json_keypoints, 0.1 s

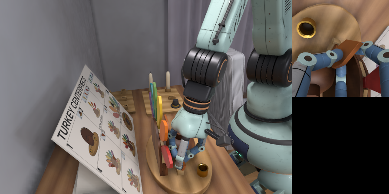R 310 190 88, 18 6 -98, 98 -2 18, 21, tips 0 -4 144, 22 14 147, -22 14 148. Base. Camera 427 559 481, -7 -88 -47, -99 11 -6
{"arm": {"points": [288.5, 183.5, 206.2, 289.8, 190.6, 84.7, 330.1, 189.9, 92.0], "thumb": [0.0, -3.9, 143.9], "index": [21.7, 14.0, 146.6], "middle": [-21.5, 13.8, 147.7]}, "base": [0.0, 0.0, 0.000]}

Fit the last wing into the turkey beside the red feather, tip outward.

{"arm": {"points": [288.4, 183.5, 200.5, 297.2, 190.4, 80.4, 322.6, 190.0, 85.0], "thumb": [0.0, 4.1, 139.4], "index": [21.2, 6.4, 144.9], "middle": [-21.0, 6.3, 146.1]}}
